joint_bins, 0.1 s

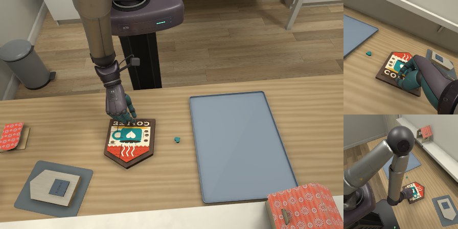R joints 12 64 -18 134 -35 -65 34, 379 -67 52, 10 30 -95, 98 -21 4, 0, tips 15 35 123, 16 56 124, 6 44 74, -10 40 65, -22 39 59. Torso joints 813. Base. Camera 856 9 750, -55 7 -83, 19 98 -4

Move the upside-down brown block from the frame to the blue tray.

128 129 128 128 128 128 128 4 127 124 130 127 133 130 128 128 130 128 128 130 128 128 130 128 128 128 128
